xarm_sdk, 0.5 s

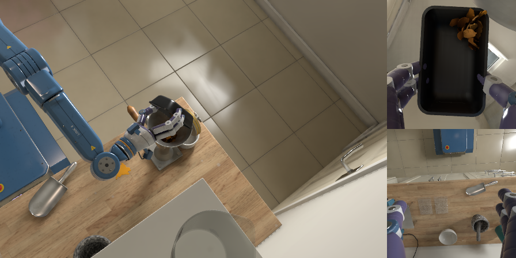R 458 -52 496, -4 0 -100, 1 100 0, 126, tips 0 -75 146, 12 74 147, -12 74 147. L 671 518 383, -17 99 -2, -82 -16 -55, 72, tips 0 47 145, 12 -43 146, -12 -41 147. Camera 982 189 1370, -21 33 -92, 60 79 15
right.set_servo_cartesian([457.8, -51.9, 496.0, 179.8, -2.3, 179.7])
right.set_gripper_position(850)
right.move_thumb(0.0, -74.9, 145.6)
right.move_index(11.5, 73.6, 146.7)
right.move_middle(-11.5, 73.6, 146.7)
left.set_servo_cartesian([670.7, 518.5, 382.7, -92.5, 56.6, 7.7])
left.set_gripper_position(482)
left.move_thumb(0.0, 46.5, 145.2)
left.move_index(11.5, -43.3, 146.3)
left.move_middle(-11.5, -41.0, 146.6)

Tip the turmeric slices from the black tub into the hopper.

right.set_servo_cartesian([457.9, -51.8, 496.0, 179.9, -2.3, 179.8])
left.set_servo_cartesian([679.1, 495.2, 372.9, -62.8, 56.6, 31.8])
left.set_gripper_position(385)
left.move_thumb(0.0, 35.2, 144.5)
left.move_index(11.5, -33.1, 145.6)
left.move_middle(-11.5, -30.9, 145.7)
